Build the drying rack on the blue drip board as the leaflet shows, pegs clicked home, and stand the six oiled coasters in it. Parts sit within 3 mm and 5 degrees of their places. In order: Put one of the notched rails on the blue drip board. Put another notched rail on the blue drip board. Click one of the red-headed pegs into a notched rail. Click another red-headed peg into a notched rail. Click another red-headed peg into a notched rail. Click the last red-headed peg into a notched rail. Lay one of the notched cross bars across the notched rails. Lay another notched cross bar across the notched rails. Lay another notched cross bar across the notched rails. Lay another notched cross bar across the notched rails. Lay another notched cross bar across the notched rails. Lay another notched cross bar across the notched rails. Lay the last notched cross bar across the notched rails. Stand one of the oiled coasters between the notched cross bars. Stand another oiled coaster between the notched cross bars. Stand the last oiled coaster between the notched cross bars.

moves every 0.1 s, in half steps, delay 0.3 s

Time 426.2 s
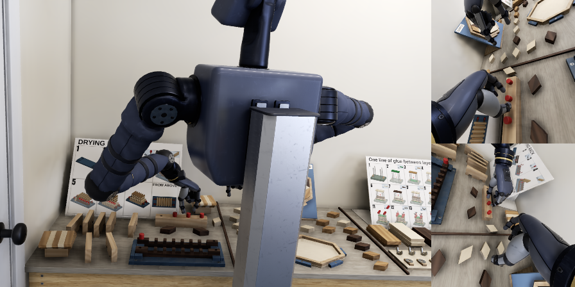C513 R535623591500600500408500538047t515504625i515589625m506544574r490540566l478539560e628538586 L489641588501600500417501444015t515474625i515432625m507457574r490459566l478461560e433593505

Lt500495500i500505500
Lt500495500i500505500
Lt500499500i500501500
Lt501494498i501505498r500500499l501500499
L500498500t501489496i502511496m500500497r500500497l501500497
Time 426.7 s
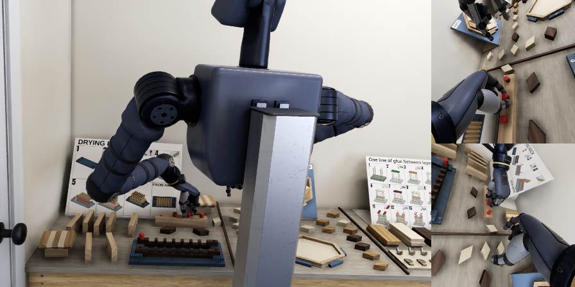C513 R535623591500600500408500538047t515504625i515589625m506544574r490540566l478539560e628538586 L489643588500600500418500443004t515466625i515438626m507457574r490459566l478461560e434593505

L500482500t501485495i502514495
L500464500t501486495m500500497r500500497
L500450500m500500497r500500497l501500497
L502440494500502500500m500500497
L512438474500510500500m500500497r500500497
L524444446500518500500m500500497r500500497l500500498
